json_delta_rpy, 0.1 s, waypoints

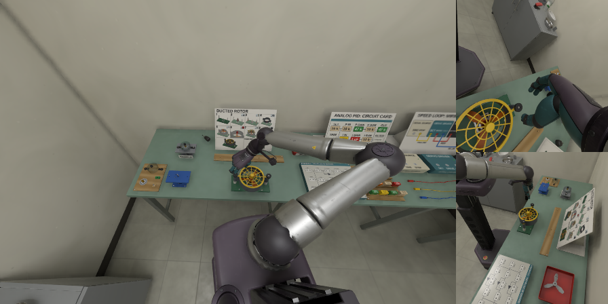R 415 3 217, 19 -1 -98, -36 93 -8, 53, tips 14 13 125, 24 80 126, 6 80 125, -10 41 66, -21 39 59. Base. Head -10 52. Camera 16 139 898, 61 -11 -79, -17 -99 0

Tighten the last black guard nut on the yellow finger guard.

{"arm": {"position": {"x": -36.9, "y": -21.9, "z": 13.9}, "rotation": {"roll": -7.9, "pitch": -5.8, "yaw": 25.6}, "grip": 0.56, "thumb": {"thumb_x": 0.0, "thumb_y": -0.1, "thumb_z": -0.3}, "index": {"index_x": 0.5, "index_y": 0.7, "index_z": 0.1}, "middle": {"middle_x": -0.2, "middle_y": 0.2, "middle_z": 0.0}, "ring": {"ring_x": 0.0, "ring_y": 0.0, "ring_z": 0.3}, "little": {"little_x": 0.6, "little_y": 0.0, "little_z": -0.2}}, "base": {"forward": -0.1, "left": 0.1, "turn_left": 0.0}, "head": {"pan": 0.7, "tilt": -0.7}}
